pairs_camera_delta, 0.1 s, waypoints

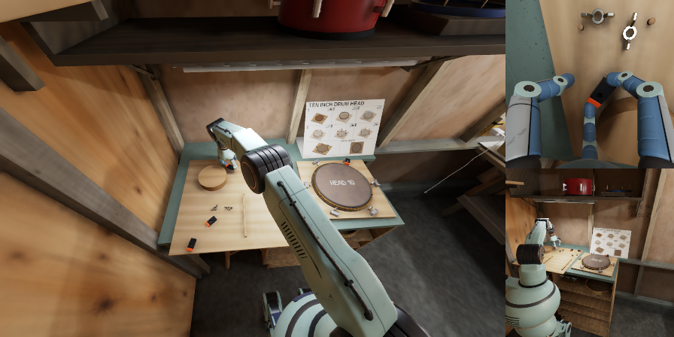R -111 -30 891, 11 50 86, -48 78 -39, 51, tips 0 -32 147, 30 17 147, -30 17 147. Base. Head -5 50. Camera 707, 0 -64 -77

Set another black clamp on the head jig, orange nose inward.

position x=+57 y=-3 z=-48 rotation rx=-1.3 ry=+4.3 rz=+8.2 grip=-15 thumb thumb_x=+0 thumb_y=+0 thumb_z=+0 index index_x=-5 index_y=-1 index_z=-1 middle middle_x=+6 middle_y=+0 middle_z=-1 | base forward=+0 left=+0 turn_left=+0.0 | head pan=+0.1 tilt=+0.0
